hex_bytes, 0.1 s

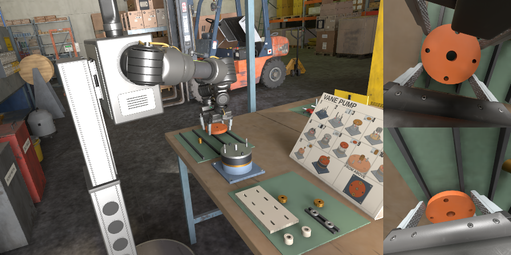R 94 550 1320, -9 97 22, -94 0 -35, 110. L 64 549 1398, 9 97 -22, -93 0 -36, 110. Base. Camera 575, -4 37 93, 99 11 0

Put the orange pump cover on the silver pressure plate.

7D780480280080080001682A7FF80B800800800000800800800
